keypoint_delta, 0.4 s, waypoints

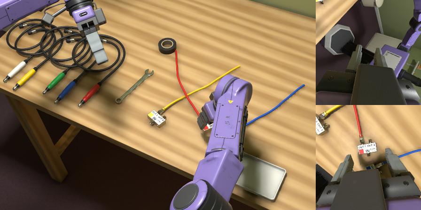R 83 995 716, -15 93 34, 92 0 39, 78. L -201 767 751, 32 65 -69, 16 -76 -63, 32. Camera 1865, -6 79 61, 100 8 0

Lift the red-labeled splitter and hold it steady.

R497509501507499504496499499 L500500500500499500500499500
